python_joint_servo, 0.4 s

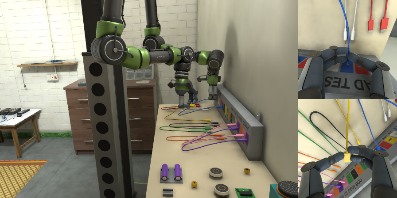R joints -44 -20 108 -11 -103 -15, 291 -45 896, 29 28 -92, 44 81 38, 8, tips 0 -15 128, 12 8 130, -12 12 130. L joints -13 -6 88 -34 -96 -73, 395 198 859, -3 -7 -100, -8 99 -7, 0, tips 0 9 127, 12 -7 131, -12 -8 131. Torso joints 801. Base. Camera 321 -1067 1225, -21 94 -27, 98 20 -5
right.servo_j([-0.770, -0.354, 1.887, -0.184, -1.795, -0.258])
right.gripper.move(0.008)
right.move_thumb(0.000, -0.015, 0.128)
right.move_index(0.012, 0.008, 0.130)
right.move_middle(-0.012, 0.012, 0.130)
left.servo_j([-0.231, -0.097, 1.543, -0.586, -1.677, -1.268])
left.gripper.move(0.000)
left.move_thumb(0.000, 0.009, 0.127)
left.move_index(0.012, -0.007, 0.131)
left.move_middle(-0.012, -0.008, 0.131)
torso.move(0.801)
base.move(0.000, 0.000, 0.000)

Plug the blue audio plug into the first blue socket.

right.servo_j([-0.769, -0.354, 1.887, -0.184, -1.795, -0.259])
right.gripper.move(0.000)
right.move_thumb(0.000, -0.011, 0.126)
right.move_index(0.012, 0.005, 0.128)
right.move_middle(-0.012, 0.007, 0.128)
left.servo_j([-0.225, -0.083, 1.527, -0.587, -1.672, -1.270])
left.move_thumb(0.000, -0.008, 0.115)
left.move_index(0.012, 0.011, 0.117)
left.move_middle(-0.012, 0.011, 0.116)
